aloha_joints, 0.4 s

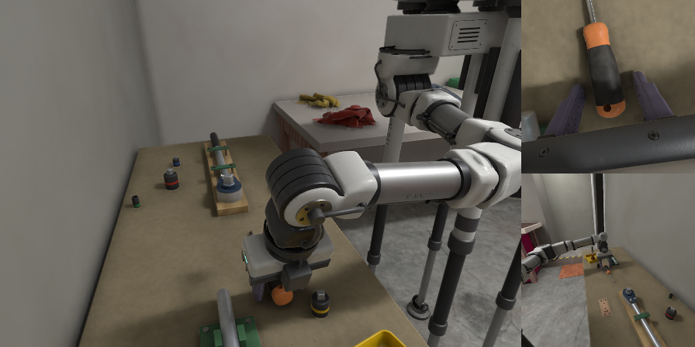R joints -83 85 81 82 76 98 88, 678 321 17, 1 -34 -94, -100 -1 0, 57. Torso joints 583. Camera 799 677 392, -24 -87 -44, -96 29 -4
[-1.443, 1.486, 1.411, 1.429, 1.327, 1.709, 1.537, 0.52, 0.583]

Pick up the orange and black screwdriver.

[-1.443, 1.486, 1.412, 1.430, 1.328, 1.708, 1.537, 0.26, 0.583]
